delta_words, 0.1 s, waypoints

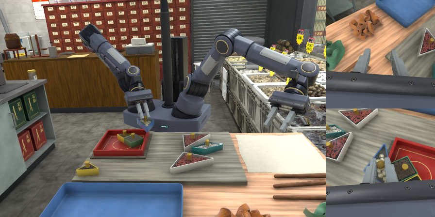R -99 397 1006, 25 68 -69, -94 0 -34, 15. L 334 338 722, -62 59 -51, -64 0 77, 40. Camera 538, -2 34 94, 100 5 0

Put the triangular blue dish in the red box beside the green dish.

R left 8 down 1 away 5 ccw 5 close 15 L right 0 tipaway 0
